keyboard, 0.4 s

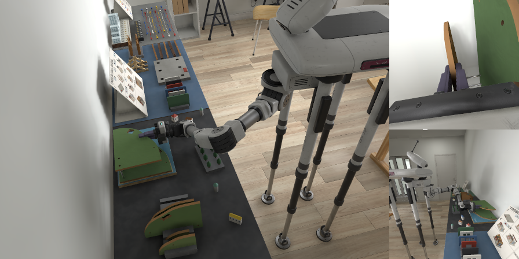R -337 971 1019, -97 0 -23, 0 100 1, 10. Base. Camera 1084, -5 68 73, 100 8 0

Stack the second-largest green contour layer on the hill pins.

> a1 f8 s1 l1 x10
